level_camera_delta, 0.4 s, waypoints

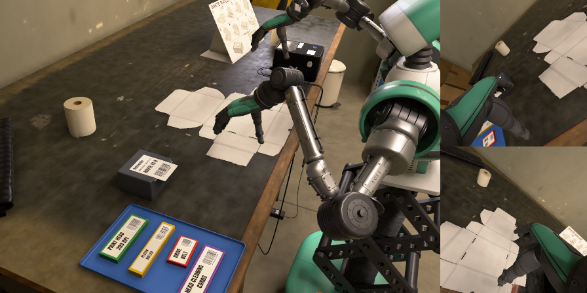R 190 452 1175, 0 100 0, -89 0 46, 96, tips 15 -12 123, 21 106 124, 4 106 125, -13 107 122, -28 104 102. L 87 555 832, 0 100 0, 89 0 -46, 96, tips 15 12 123, 21 -106 124, 4 -106 125, -12 -107 122, -28 -104 102. Base. Camera 748, 3 59 81, 100 -5 0

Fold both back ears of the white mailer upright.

R499500499 L499501499500500500500 B522443554
